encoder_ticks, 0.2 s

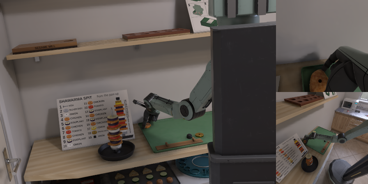R joints -39 33 57 -27 -55 73, 694 429 903, 14 34 -93, 95 -32 2, 46, tips 21 11 148, 20 99 150, 8 53 80, -13 49 71. Torso joints 748. Base. Camera -1034 226 1617, 95 13 -28, 11 -99 -9
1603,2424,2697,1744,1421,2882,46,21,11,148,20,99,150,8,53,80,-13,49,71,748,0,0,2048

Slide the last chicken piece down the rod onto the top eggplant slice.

1602,2422,2701,1736,1419,2885,31,21,19,147,20,93,149,8,54,77,-13,50,69,748,0,0,2048
